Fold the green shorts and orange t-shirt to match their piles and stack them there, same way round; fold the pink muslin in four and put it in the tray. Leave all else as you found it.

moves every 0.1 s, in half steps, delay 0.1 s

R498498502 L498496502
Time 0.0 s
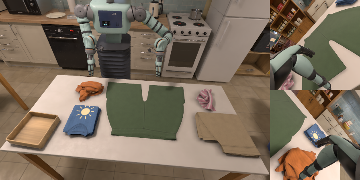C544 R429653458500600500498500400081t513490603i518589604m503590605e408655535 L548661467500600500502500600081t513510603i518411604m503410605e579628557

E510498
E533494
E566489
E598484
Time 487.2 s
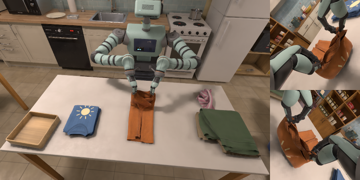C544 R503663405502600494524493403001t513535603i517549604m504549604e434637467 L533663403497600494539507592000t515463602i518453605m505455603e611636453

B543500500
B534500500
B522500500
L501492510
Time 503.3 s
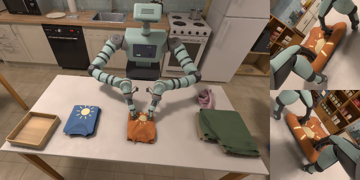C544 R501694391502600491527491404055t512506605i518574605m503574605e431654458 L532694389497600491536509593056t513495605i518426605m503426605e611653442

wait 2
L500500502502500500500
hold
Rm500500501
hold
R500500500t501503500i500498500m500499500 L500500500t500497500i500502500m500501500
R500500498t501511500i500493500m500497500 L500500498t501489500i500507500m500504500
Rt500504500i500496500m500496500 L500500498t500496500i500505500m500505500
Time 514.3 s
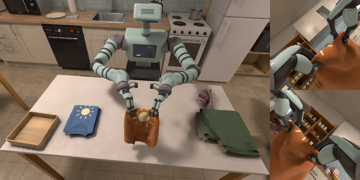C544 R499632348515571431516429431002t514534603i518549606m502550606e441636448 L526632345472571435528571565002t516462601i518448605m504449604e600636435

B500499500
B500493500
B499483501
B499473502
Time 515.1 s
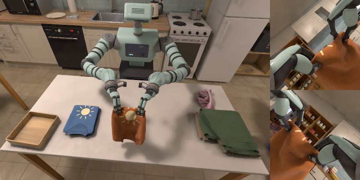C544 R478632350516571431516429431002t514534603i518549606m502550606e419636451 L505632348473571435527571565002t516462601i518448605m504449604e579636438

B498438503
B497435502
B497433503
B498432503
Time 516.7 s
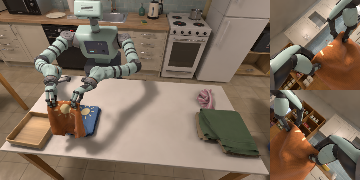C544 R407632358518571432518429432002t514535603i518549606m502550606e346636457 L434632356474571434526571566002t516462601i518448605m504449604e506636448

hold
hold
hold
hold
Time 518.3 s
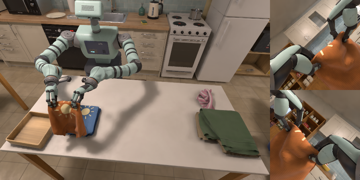C544 R407632358518571432518429432002t514535603i518549606m502550606e346636457 L434632356474571434526571566002t516462601i518448605m504449604e506636448

R501506490 L502506492
R503514484496500498500 L503514486496500502500
R503518484494500498500 L505518484494500502500i498523489
R501522490494500500500 L503522490494500502500
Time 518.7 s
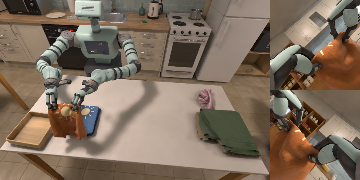C544 R407635354518569430517427433002t514535603i518549606m502550606e348638456 L434635353474569432525573564002t516462601i518448605m504449604e504638448

R502524500496500500500 L502524498
R501524510 L503526510
R501524518502500500500 L501528520502500500500
R501528524 L499526524
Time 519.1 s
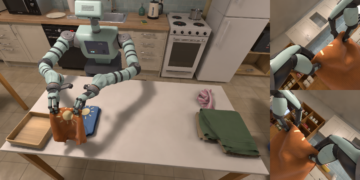C544 R408642355518568429517427434002t514535603i518549606m502550606e348643458 L435642354473568432525573564002t516463601i519448605m504449605e505643449

R500526526504500500500 L500526526504500498500
R500526526504500502500 L502526526
R502524526504500502500 L501524524504500498500
R501524524504500502500 L501524524
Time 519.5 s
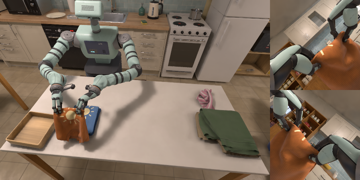C544 R408648361518570431518429432002t514534603i518549606m502550606e345649460 L435648359474570434526571565002t516463601i519448605m504449604e507648451

R499524524504500502500 L502522526504502500500
R502522526504500500500e490512507 L500522526506502500500
R502522528504500500500 L500522526504500498500
R502522528504500502500 L500522528504500498500e508510507
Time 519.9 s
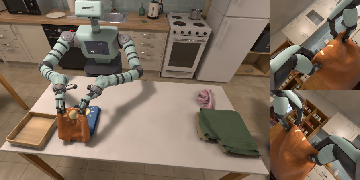C544 R408654366517572433518431430002t514534603i518549606m502550606e343652462 L435654364475573436527569567002t516463601i519448605m504449604e510652454

R500522526504500502500 L502522528504500498500e510508507
R502520528504500502500 L502522528504500498500
R502522528506500502500 L502522528504500498500
R502522528 L502522526504500500500
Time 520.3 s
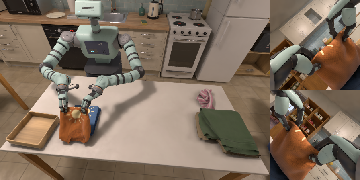C544 R408659372516575436519434427002t514534603i518549606m502550606e341656464 L435660370476575438528566570002t516463602i519448605m504449604e513655456

R502522528504500500500 L500520526504500500500
R502520526504500502500 L500520528504500498500
R502520528504500502500 L502520528506500498500
R500522528506500502500 L502522528506500498500
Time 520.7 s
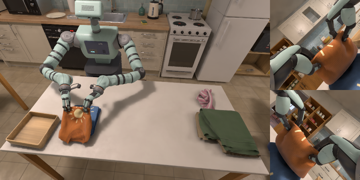C544 R408665377515577438519436426002t514534603i518549606m502550606e339660467 L436665375477577441528564572002t516463602i519448605m504449604e514659458

R500522528 L500522528504500498500
R502520528504500502500 L500522528504500498500
R502520528506500502500 L500520528504500498500
R502520528i498475487e492506508 L502520528506500498500
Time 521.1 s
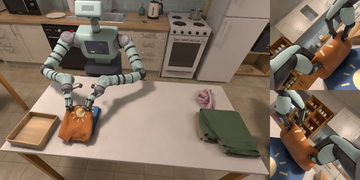C544 R409670383514580441520439423002t514534603i518549606m502550606e338663470 L436671381478579443529561574002t516463602i519448605m504449604e516662461

R502520528504500500500e493506508 L500520528506502500500
R500520528506500502500e495510510 L500520528504502500500
R502520528506500502500 L502520528504500498500
R502520528504500502500 L502518530504500498500
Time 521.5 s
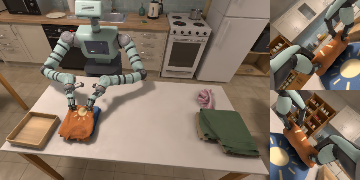C544 R409676389514582444520442421002t514534603i518549606m502549605e336666473 L436676387479582446530558576002t516463602i519448605m504449604e518665463

R502518530504498500500 L500518530504500498500e506508508
R500516528504500500500 L500516528504500498500
R501514524504500502500 L501516524504500498500m500510496
R501510520 L501510518504500500500
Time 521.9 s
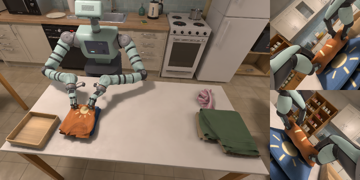C544 R409680395514583446521445419002t514534603i518549606m502549605e335669475 L436680393480583449531555577002t516463602i519448605m504449604e519668466

R501506514502500500500 L501506514
R500502508
hold
Rt503530483
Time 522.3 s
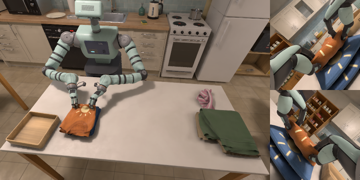C544 R409681396514584447521445419002t514534603i518549606m502549605e335670476 L436681394480584450531554578002t516463602i519448605m504449605e519668466

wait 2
L500498504
hold
R500498508 L500498508
R501500512 L499500512
R501502514 L499500512
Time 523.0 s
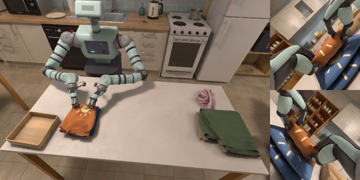C544 R409682397514584447521445419002t514534603i518549606m502549605e335670477 L436682395480584450531554578002t516463602i519448605m504449605e520669467

R501502514 L501500512
hold
L500498504
hold
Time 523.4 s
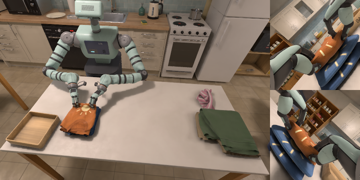C544 R409682399514584447521445419002t514534603i518549606m502549605e334671478 L436682397480584449531554578002t516463602i519448605m504449605e520670468

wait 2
R498498506502500502500t503529483 L502498506502500500500
R497500510504500502500t502522489i499480491m501491496 L503500510504500498500t500483492i498518493m500507497
R499500510506500502500t500504498i500495497m501500499 L503498510506500498500t498501500i499505498m500499499
R498498508508500502500t499496501i500500499m501500500 L502496508508500498500t497510502i499500500m500498500
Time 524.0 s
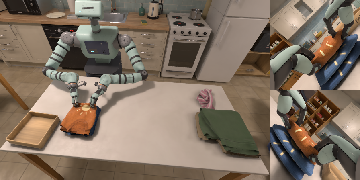C544 R409683400513585449521447418003t514534603i517549606m502549605e334671478 L437683398481585451531552579002t515464602i518448605m504449605e520669468

R498496508510500501500t499489501i501507499m501507500 L502496508508500496500t497517502i500493500m500492501
R498496508510500501500t498493501i501502500m501502500 L500496508508500496500t497512502i500497500m500497501
R498496508508500504500t499490500i501507499m500507499 L502496506508500496500t499512501i500492500m500494501
R498498506508500504500t499497500i500502500m500502500 L502496506508500498500t500503500i500498500m500499500
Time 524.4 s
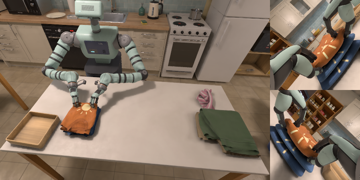C544 R409683401512588455522453414017t513525605i518554605m504554605e334669477 L437683399483588457532547582021t512478605i518444605m504444605e520668466

R500498506508500502500t500494500i500507500m500506500 L502496508508500498500t500505500i500493500m500493500
R498496506508500502500t500492500i499509500m500508500e499486490 L500496508508500498500t500505500i500494500m500493500
R501494512510500503500 L501496512510500495500
R501494518510500503500t500495500 L501496516510500495500
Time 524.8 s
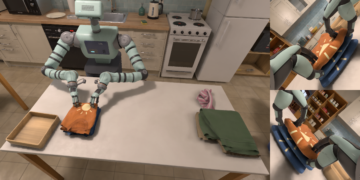C544 R408683403510591461523459412032t512517605i518562605m504561605e334667475 L438683401485591462533541585034t512484605i518437605m504437606e520666465

R501496522508500502500i500501500 L501496522508500498500e502490494
R499496524508500502500 L500496526508500498500
R502496526508500504500 L502496526508500496500
R502494526508500504500 L502494526508500496500
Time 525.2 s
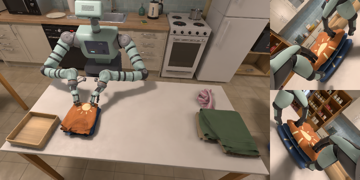C544 R408683407508594467523466409038t512514605i517565605m504565605e334667475 L438683406488594468534534587038t512486605i518435605m504435606e521665465

R502488526508500502500 L502488526508500498500
R501484524506500500500 L501484522506500500500
R501488514 L501486514
hold
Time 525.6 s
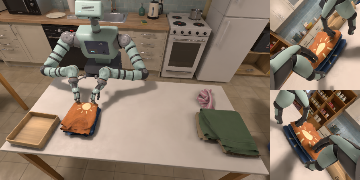C544 R409681412508596471524470407038t512514605i518564605m504565605e334667475 L438681410489595473535530589038t512486605i518435605m504435606e521664464

R500496502
hold
R500494502 L500494502
R498482504 L500482504
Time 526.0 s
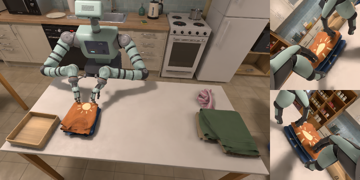C544 R409681412507596472524471407038t512514605i518564605m504565605e334667475 L438680411489596473535530589038t512486605i518435605m504435606e521664464

R498468506 L502468506
R494454508 L506454508
R489444509t500498500i500503500m500503500 L510444507t500502500i500498500m500498500
R480440505502496502500t500494500i500506500m500506500 L518440505502504498500t500506500i500494500m500494500
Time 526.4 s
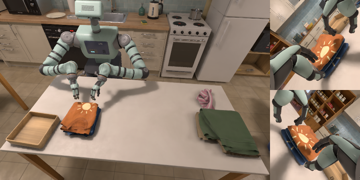C544 R407672414507596471524470407039t512513605i518565605m504565605e333663473 L440672412489595473535530589039t512486605i518435605m504435606e522660462

R470442502506492502500e471452492 L528444500506508496500
R458446499506488502500 L540446496506510496500
R446450497506488502500 L552450491506510498500
R438458494506488504500 L557458488506510498500
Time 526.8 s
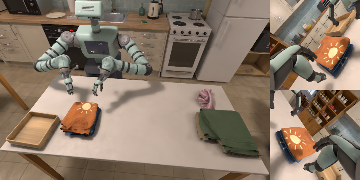C544 R398660413508597476531475409049t512508605i518570605m504570605e324653473 L448661410489597477542525587049t512491605i518430605m504429606e529650463

R438466494506490504500 L557466489506510498500
R448476495506492502500 L549476489506508498500
R460486494504494500500 L535484490
R478492497 L520492495502502500500
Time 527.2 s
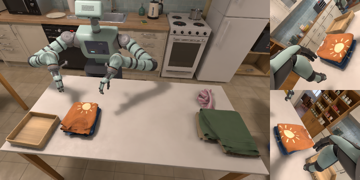C544 R387656412508598481538479410050t512508605i518570605m504570605e317647478 L459656408490598481547521586049t512492605i518430605m504429606e537645467

L506496500
hold
R500498502
hold
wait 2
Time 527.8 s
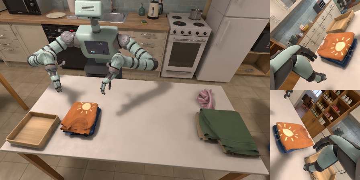C544 R386655411508598481538479410050t512508605i518570605m504570605e316647478 L460655408489598482547521586049t512492605i518430605m504429606e537644467

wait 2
B500501500
B499505500
B498510500
L504498504 B497516500
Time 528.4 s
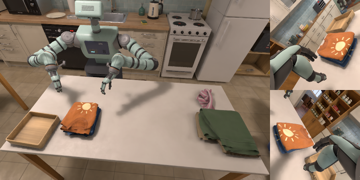C544 R387656412509598481538479410050t512508605i518570605m504570605e318647479 L461655408490598482548521586049t512492605i518430605m504429606e539644467

R506494504500500502500 B497521500
B496526499
B495532499
B494537500
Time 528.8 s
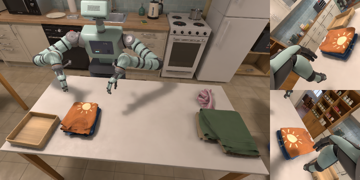C544 R399655413508598481538479410050t512508605i518570605m504570605e330647480 L472656409490598482548521585049t512492605i518430605m504429606e551644468

B493541500
B492545500
B491550499
B491554499
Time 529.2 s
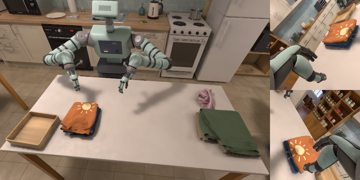C544 R419655415508598481538479410050t512508605i518570605m504570605e350647482 L492656411490598482548521585049t512492605i518430605m504429606e571644470

B491557500
B490560500
B489563499
B489566499
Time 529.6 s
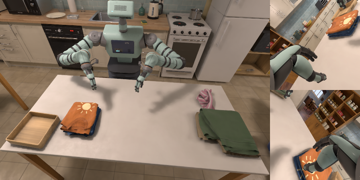C544 R445655418508598481538479410050t512508605i518570605m504570605e376647485 L519656414490598482548521585049t512492605i518430605m504429606e597644473

B489568499
B488570499
B488571500
B488572500
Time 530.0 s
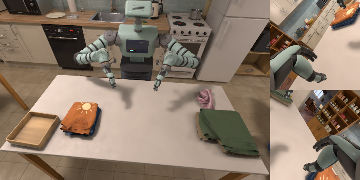C544 R476655421508598481538479410050t512508605i518570605m504570605e407647488 L550656417489598482548521585049t512492605i518430605m504429606e628644476

B488572499
B488572499
B488572499
B488571499
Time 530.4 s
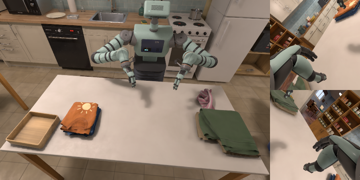C544 R508655425508598481537479410050t512508605i518570605m504570605e439647492 L581656420489598482548521585049t512492605i518430605m504429606e660644479

B488570500
B488569500
B489566499
B489564499
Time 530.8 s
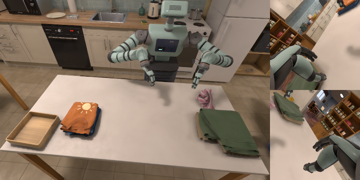C544 R538655428508598481537479410050t512508605i518570605m504570605e469647495 L612656423489598482548521585049t512492605i518430605m504429606e690644482

B489562499
B490558499
B491555500
B492551500
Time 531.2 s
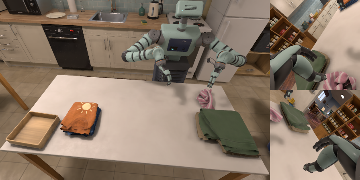C544 R565655431508598481537479409050t512508605i518570605m504570605e496647498 L638656426489598482549521585049t512492605i518430605m504429606e716644484

B492547499
B493543499
B494538500
B494533500
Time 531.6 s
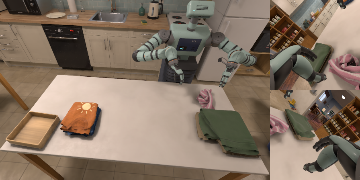C544 R584655432507598481537479409050t512508605i518570605m504570605e515647500 L658656427489598482549521585049t512492605i518430605m504429606e735644485

B495528500
R496498502 B496523500
L496496502 B497518500
B498513500
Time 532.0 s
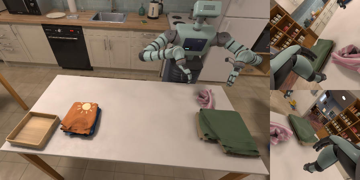C544 R595655433507598481537479409050t512508605i518570605m504570605e526647501 L668656428489598482549521585049t512492605i518430605m504429606e746644486

B499507500
hold
hold
hold
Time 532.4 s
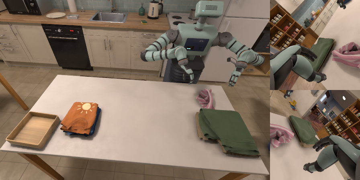C544 R596655433508598481537479409050t512508605i518570605m504570605e527647501 L670656428489598482549521585049t512492605i518430605m504429606e748644487

hold
hold
R506498502500496500500t501502500i500498500m500499500 L500498498500504500500t501497500i500502500m500502500
R510500501502494502500t501505500i500494500m500495500 L497498492500510498500t501494500i500507500m500508500
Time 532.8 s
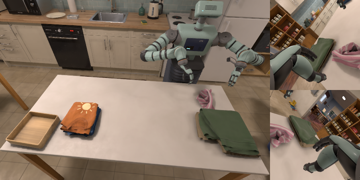C544 R596655433508598481538479410049t512508605i518570605m504570605e528647501 L669656428489598482550521584049t512491605i518430605m504429606e748645487

R514502501502490502500 L495500486502516498500i500511500m500511500
R518504501502486502500t500505500i500495500m500495500 L493504483502522498500t500495500i500505500m500506500
R522510502504484502500t500504500i500495500m500495500 L491506481502526498500t500496500i500505500m500505500
R526512502504482502500t500504500m500495500 L488508479502528496500t500496500
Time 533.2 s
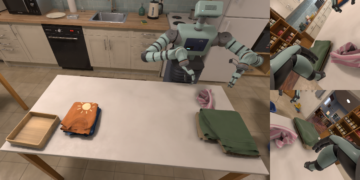C544 R600657433508598484547482413037t513514605i518563605m504564605e530648499 L668657424488598486563518576034t513485605i518438605m504439606e745646485

R526514500502482504500t500504500 L488512479502528496500t500496500
R526516500502482504500t500504499i500498500m500499500 L486516479504528496500t500493499i500505499m500503499
R528518502504480502500t501514497i500491498m500496499 L484516479504528496500t500498500i499500500m500500499
R528520502504480502500t500503500i500499500m500499500 L484518479502528496500i500499500
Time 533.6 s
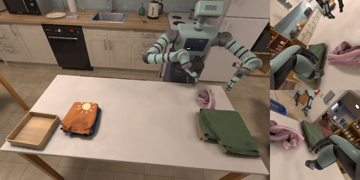C544 R606662433508599488559486421027t513520604i517559605m504561605e534650496 L665661419489599491578514560025t513480604i518442605m504442605e740647481

R528522500504482502500t499498501i500502501 L484520479502528498500m500499500
R528522500504482502500t499494501i500505501 L484520479502528498500
R528524502504482504500m500501500 L484522479502528496500
R528524502502482504500 L482524479502528496500
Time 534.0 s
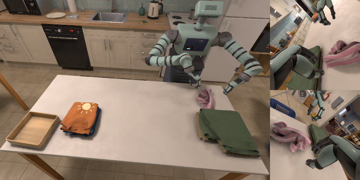C544 R613667433507599493570490429029t513519604i518560605m504560605e538653494 L661666414490599496590511542028t513481605i518440605m504441605e732649477

R528526500502482502500 L481524481502528496500
R528528500502484502500 L481526483500528496500
R530532500502484502500 L479532482500526496500
R532534500502484502500 L477536482500526496500
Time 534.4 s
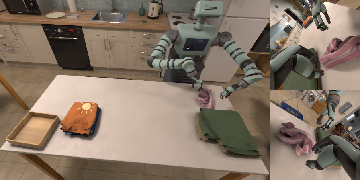C544 R619674432506600495579492439030t513518604i518561605m504561605e544656491 L657673409492600499597508522028t513481605i518440605m504441605e721649473

R528536500502486502500 L479536486500526496500
R524534500500488502500 L479532488498524496500
R520526502500490502500 L483526491498518498500
R514516503500492500500 L490518497500512498500
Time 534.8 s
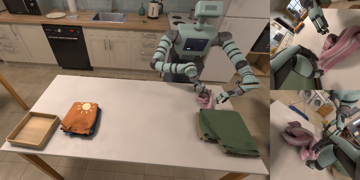C544 R624682432505600497585495447030t513518604i518561605m504561605e549659490 L653681406494600500600506504028t513481605i518440605m504441605e709648470

R508506501500496500500 L494506500
hold
hold
hold
hold
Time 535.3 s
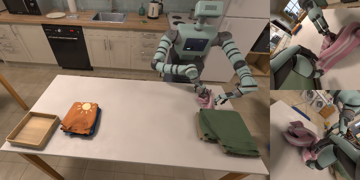C544 R625683432505600497585495448030t513518604i518561605m504561605e550660490 L652683405495600500600505502028t513481605i518440605m504441605e707647469

hold
hold
L502496504
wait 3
R500502502t500498500i500501500m500502500 L500502504t500503500i500498500m500497500
R500506502 L498506504
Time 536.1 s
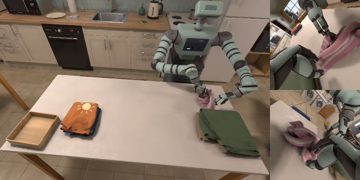C544 R625684432505600497585495448030t513518604i518561605m504561605e550660490 L652683405495600500600505502028t513481605i518440605m504441605e707648469

R502510502 L496512504
R504514502 L496516504
R504518500500500502500e512516503 L498520504
R502520500 L496522504500500498500
